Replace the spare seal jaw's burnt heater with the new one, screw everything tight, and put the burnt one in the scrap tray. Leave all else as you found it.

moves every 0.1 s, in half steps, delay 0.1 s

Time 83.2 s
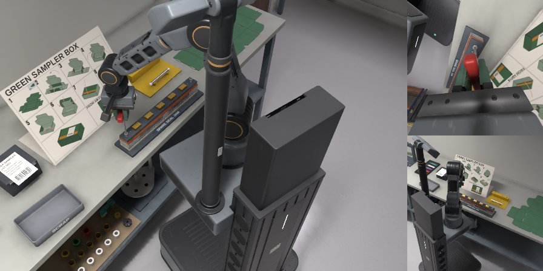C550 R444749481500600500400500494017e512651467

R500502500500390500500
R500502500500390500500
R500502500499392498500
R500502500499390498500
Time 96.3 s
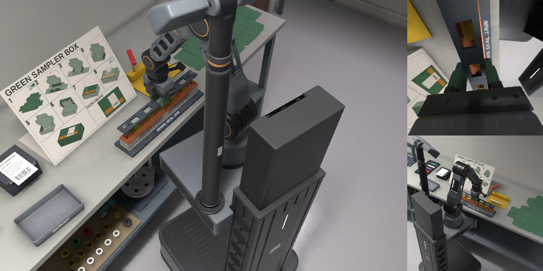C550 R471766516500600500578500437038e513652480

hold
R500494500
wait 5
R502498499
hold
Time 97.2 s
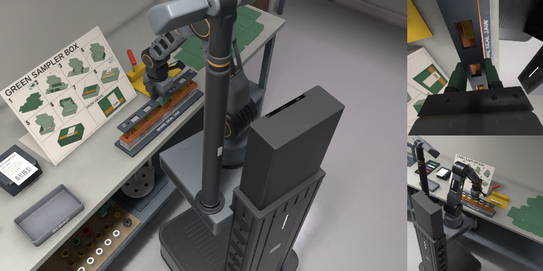C550 R471765516500600500578500437038e514652479

hold
hold
R501490502
R500484506
R502482521
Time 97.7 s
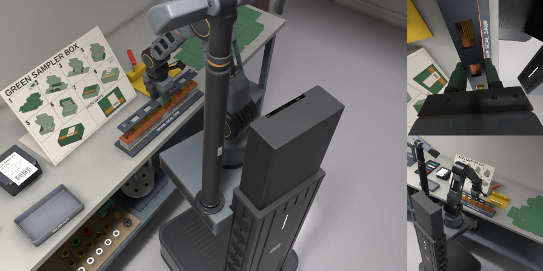C550 R471764517500600500578500437038e514652479

R505486539
R510492558
R513496572
R518500583
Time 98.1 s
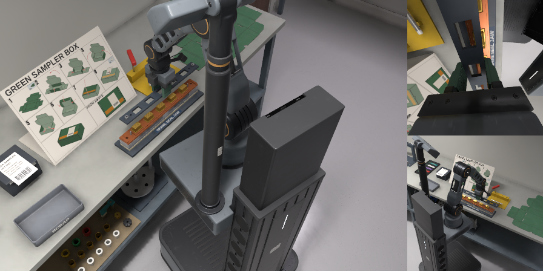C550 R473763526500600500578500437038e514652481

R522504588500498500500
R523506587502496499500
R526508589502494499500
R530510587500492500500
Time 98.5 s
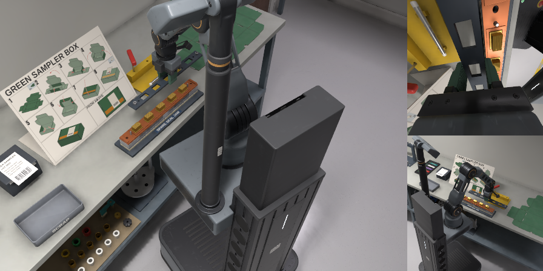C550 R477764545500600500579500439038e512656492

R531510585500492500500
R532510586502492499500
R533510584502492499500
R537510584503492501500
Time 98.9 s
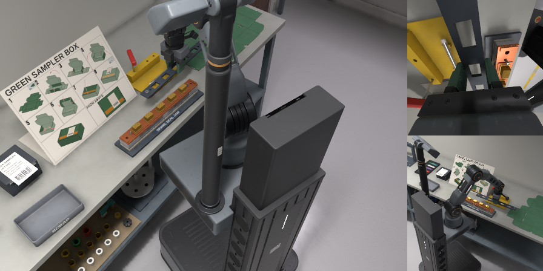C550 R484768563500600499583500445038e512662503

R538512582503494501500
R538512582502494499500
R540514581500492500500
R544514579500492500500
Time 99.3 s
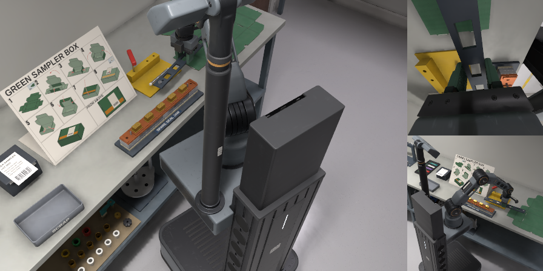C550 R492771581500600500586500450038e514670515

R546514579502492499500
R548514578502492499500
R549516575502492499500
R549518571502494499500
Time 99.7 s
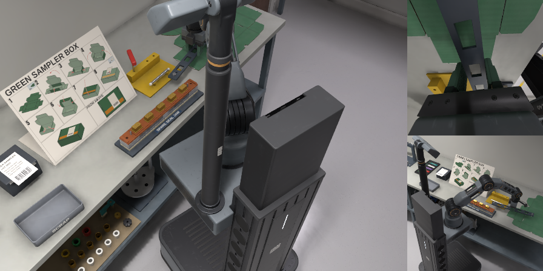C550 R503776598500600499590500456038e518681525

R547520565502494499500
R540518553503494501500
R532516543503496501500
R522514530502498499500
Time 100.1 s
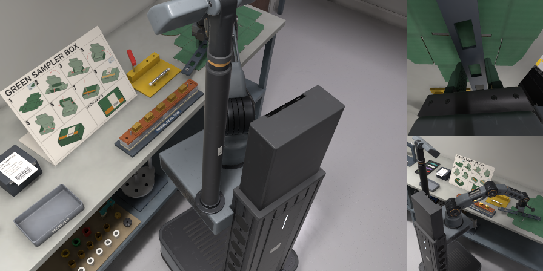C550 R512781611500600500592500460038e522694534

R515516518502498499500
R507516508
R501516504
R498516501
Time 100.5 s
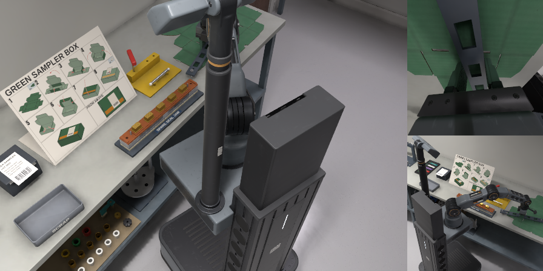C550 R515785614500600500592500461038e524700537

R499516498
R499512498
R500506500
R500500500
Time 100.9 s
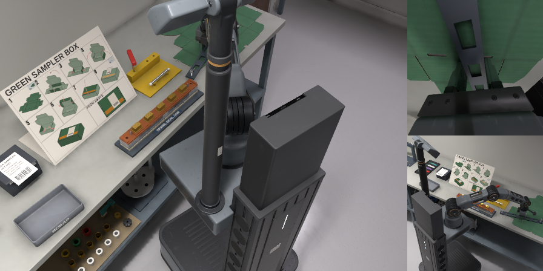C550 R515789614500600501592500461038e524703538

hold
hold
R500496500
hold
hold
hold
R500500500500500500518
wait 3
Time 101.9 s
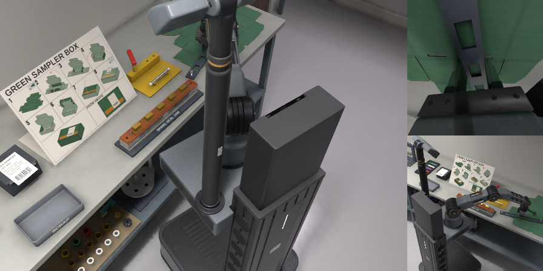C550 R515789614500600501592500461038e524703538

hold
hold
R500496500
R499488498
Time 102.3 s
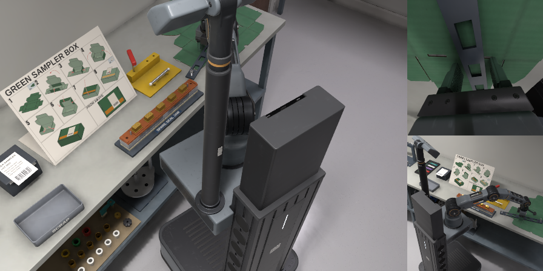C550 R515789614500600501592500461056e524703538

R499474498498500501508
R500458496498502501500
R494450485500504500500
R483448462500504500500
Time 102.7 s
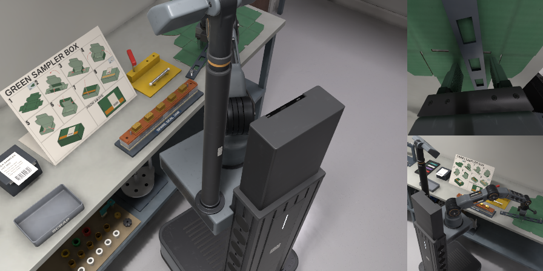C550 R515784614500600500592500460058e524700537

R471452436500506500500
R463458416499506498500
R458466405499508498500
R454470400498508501500
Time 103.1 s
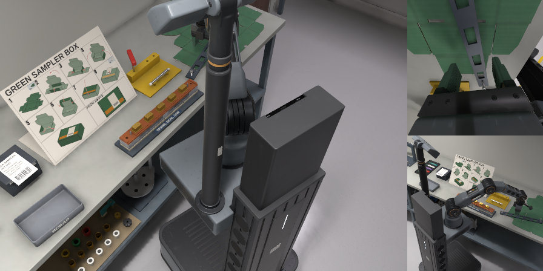C550 R511775604500600501590501457064e521683528

R456474399498508501500
R455476397500508500500
R454480398500508500500
R454482398498508501500
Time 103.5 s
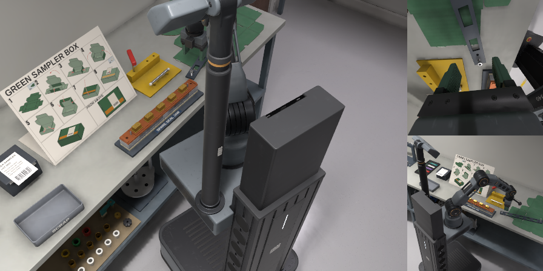C550 R500768580500600501587501451064e518668514

R454482400497508499500
R454484400497506499500
R454486398498506501500
R453486396498508501500
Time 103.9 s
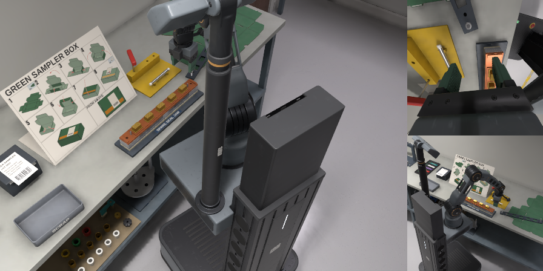C550 R490764558500600501585500447064e516659499

R454488398500508500500
R454490398500508500500
R454494400498508501500
R458496409498506501500
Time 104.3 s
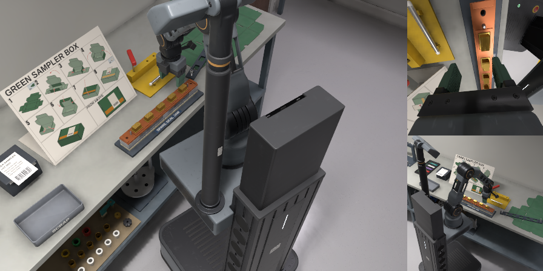C550 R480761536500600501581501442064e516653486

R463500422498506501500
R472504440
R480508460498504501500
R489510478
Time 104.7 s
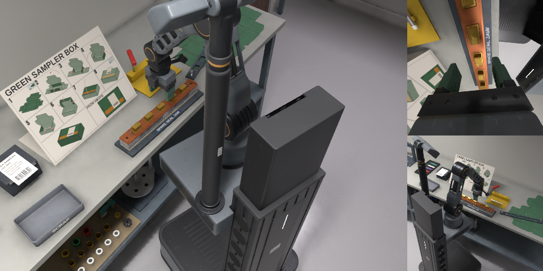C550 R473761520500600501579501439064e516651478

R494510491
hold
hold
R500500500
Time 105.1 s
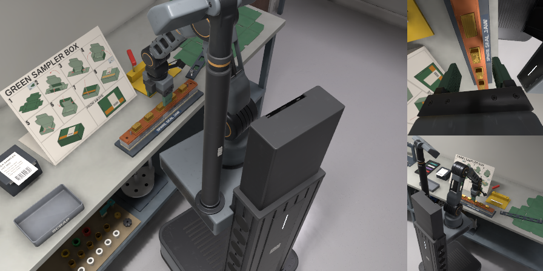C550 R471763516500600500578500437064e515651478

hold
hold
R501510497
R501524497
R500542500
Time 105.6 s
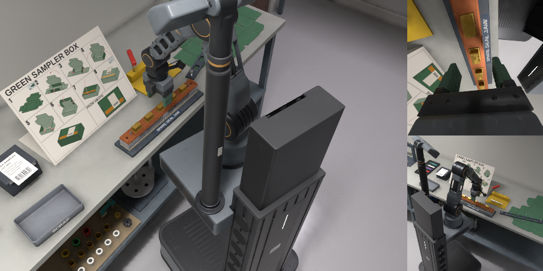C550 R471765516499600500578500438064e514652478

R500552500
R502550499
R502540499502500499500
R500528500
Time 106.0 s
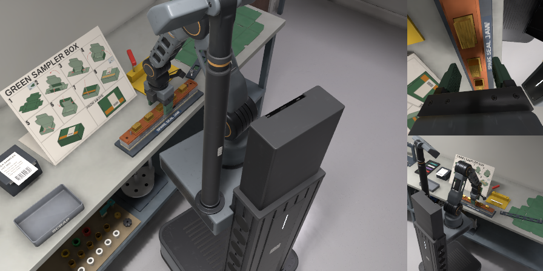C550 R471775516500600500578500438064e508655484

R498518501500500500500
R500508500
hold
hold
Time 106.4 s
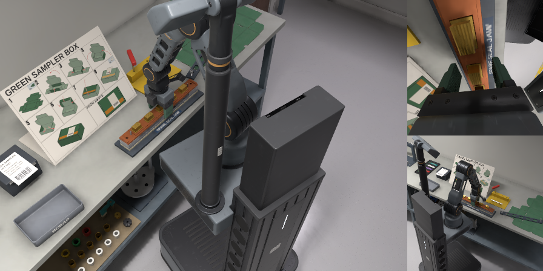C550 R471779516500600500578500438064e505657486

R500500500500500500460
R500500500500500500460
R500500500500500500460
R500500500500500500460
R500500500500500500460
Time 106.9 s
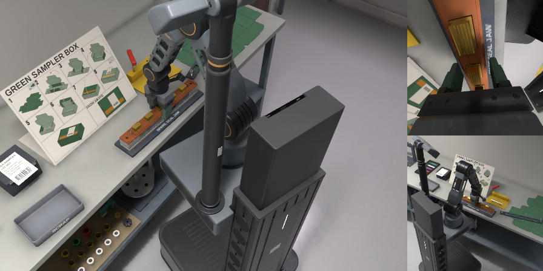C550 R471779516500600500578500438051e505657486

R500500500500500500460
R500500500500502500490
R500500500500502500490
R500500500500502500490
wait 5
R500496500
R500492500
R500482500
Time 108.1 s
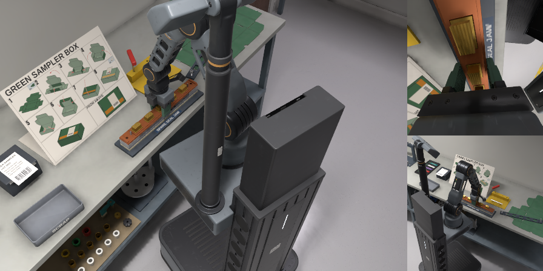C550 R471779516500600500578500438044e505657486

R500472500
R500460500
R500456500500500500500
R500448500
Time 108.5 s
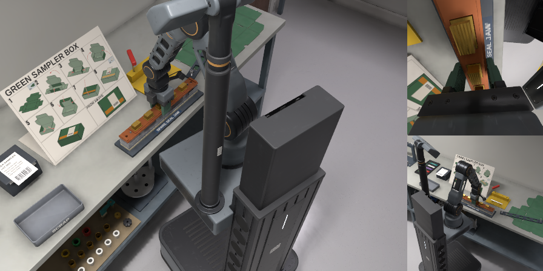C550 R471775516500600500578500438044e507655484

R500452500
R498466501
R500480500
hold
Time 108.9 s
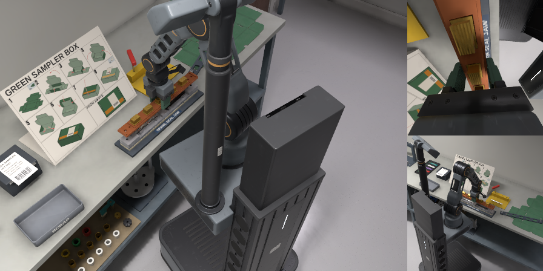C550 R471768516500600500578500438044e511653481

hold
hold
hold
R500484500
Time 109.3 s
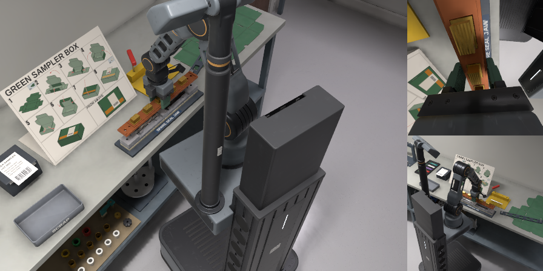C550 R471768516500600500578500438044e512653480

R501480502
R505476507
R511476513
R517476521
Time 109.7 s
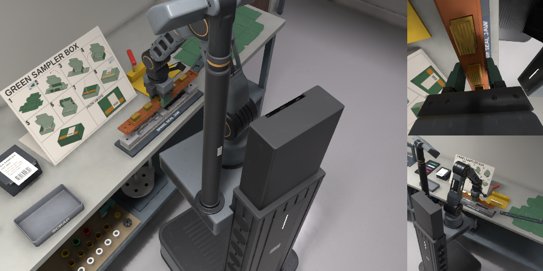C550 R471766517500600500578500438044e513652480

R524478529
R530478538
R535480544
R539482549502498499500
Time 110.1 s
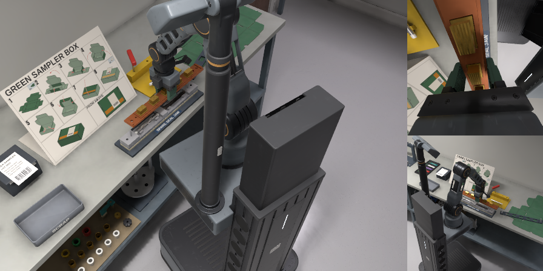C550 R477764524500600499578500438044e516652481

R542484552
R542484552
R542484552500500500500
R540486553
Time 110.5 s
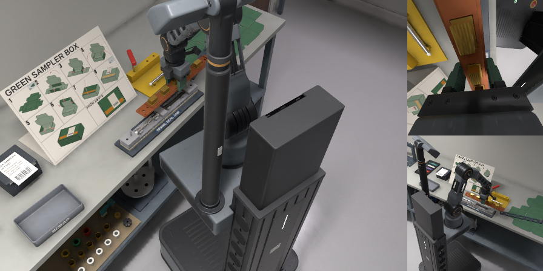C550 R486763535500600500579500439044e518652484

R540486553
R543488554502500499500
R542488552
R543488554502498499500
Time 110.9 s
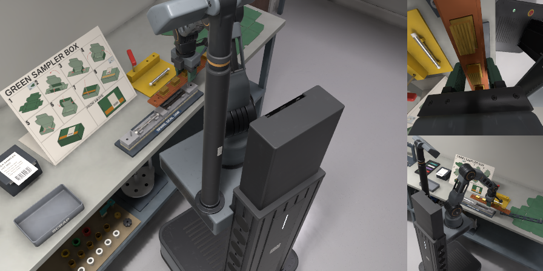C550 R495763547500600499580500439044e520654490

R540488553
R540490553
R539492551
R542492552
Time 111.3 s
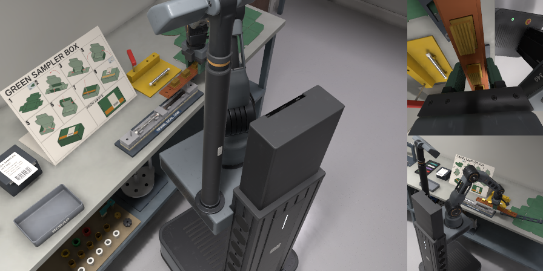C550 R504763558500600499580499440044e522656496

R543492554
R540494553503498501500
R539494551
R539494551
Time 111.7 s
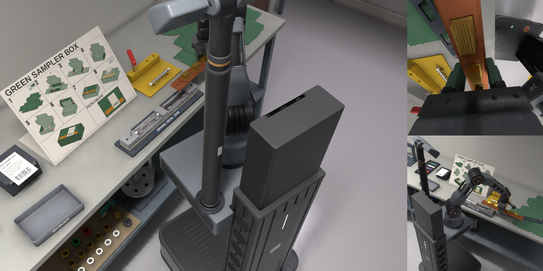C550 R513764569500600500581500441044e524660504

R542496552
R542500552502500499500
R540500553
R539502551502498499500
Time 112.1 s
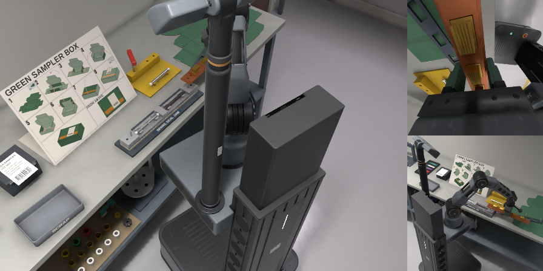C550 R522767581500600500581500441044e527665512

R539504551
R539510549
R536512548502500499500
R535518544
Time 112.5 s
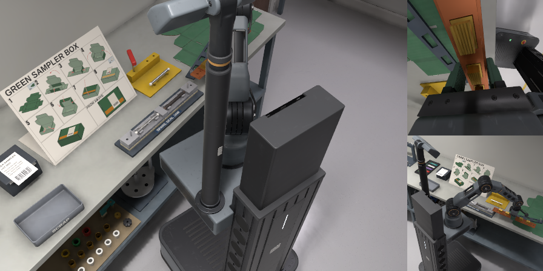C550 R530771592500600500582500442044e531672520

R533522541
R526526533502500499500
R518526523
R510524513
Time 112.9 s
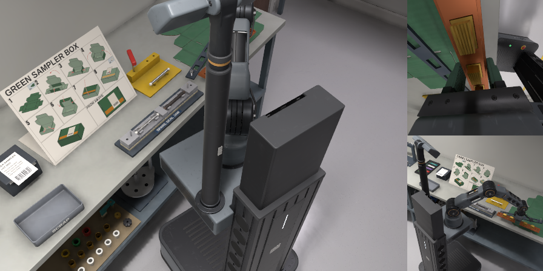C550 R537779600500600500582500443044e534682528

R506520509
R501514504
R500510500500498500500
R499506498
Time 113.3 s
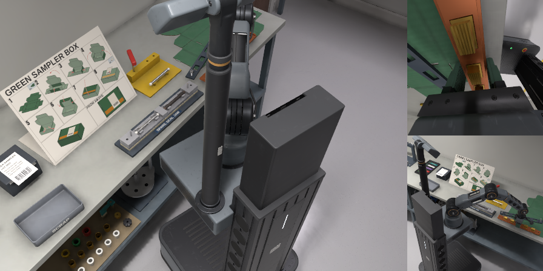C550 R538786602500600500582500443044e535688531

R500504500
R500498500
R499494498
hold
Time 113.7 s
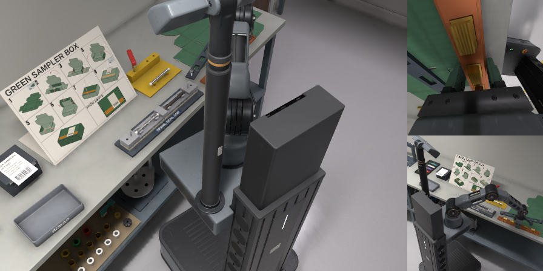C550 R538789602500600500582500443044e535690532

hold
R499488498500500500500
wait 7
R499498498500500500518
hold
hold
hold
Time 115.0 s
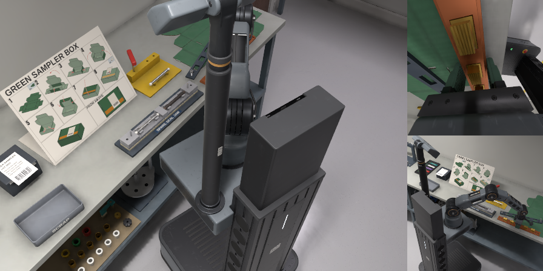C550 R538789602500600500582500443047e535690532

R501502497
hold
R499500498
R499492498
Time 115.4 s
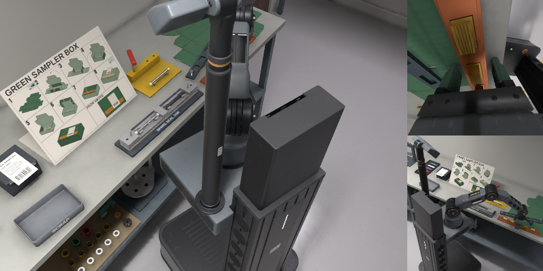C550 R538789602500600500582500443062e535690532

R500480500
R502462499
R499452498500500500468
R492454490
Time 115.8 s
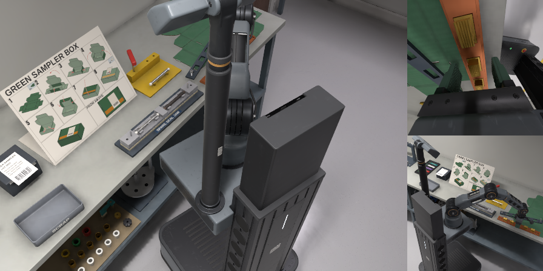C550 R538783602500600500582500443062e535687531

R480464476500502500500
R465470454
R448470434500502500500
R439472421
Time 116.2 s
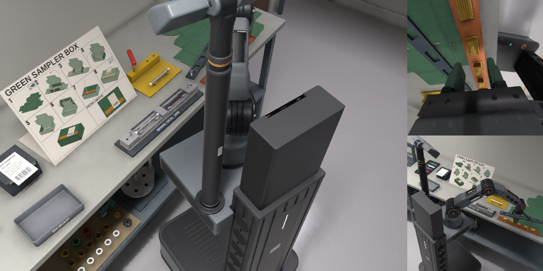C550 R534776596500600501582500443046e533679525

R432476413498502501500
R431478411498502501500
R431480411498502501500
R430482409498502501500
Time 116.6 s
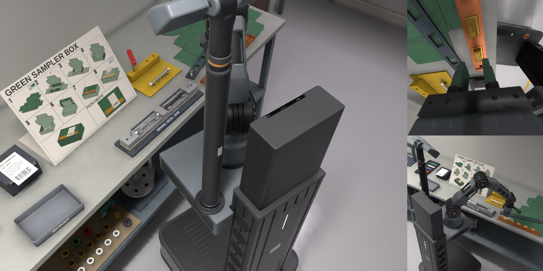C550 R518770576500600501581500441030e527666513

R430484409498504501500
R431486411
R430488409500502500500
R428490410500502500500
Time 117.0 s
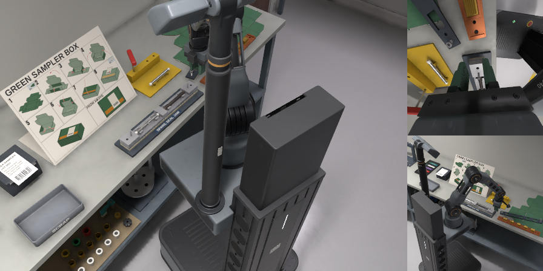C550 R503767557500600501580500439030e521658500

R431492411
R435496416498502501500
R440500425
R454504443498502501500
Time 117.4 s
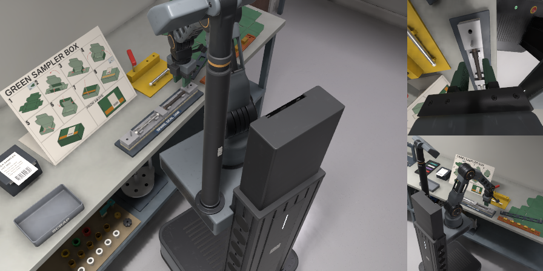C550 R489765538500600501579500438030e518654489

R468508463
R483510479
R492510490
R496506495
